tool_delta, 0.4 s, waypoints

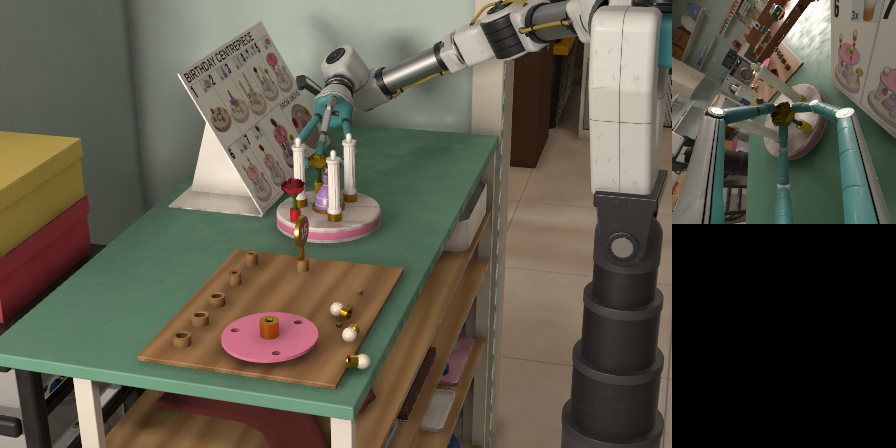R -47 722 1967, -18 35 -92, -10 92 37, 28, tips 0 -22 198, 18 9 199, -17 9 198. Camera 813, -1 40 92, 100 2 0

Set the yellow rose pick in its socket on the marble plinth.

R500501500500500500504t500498500i501501500m498501500
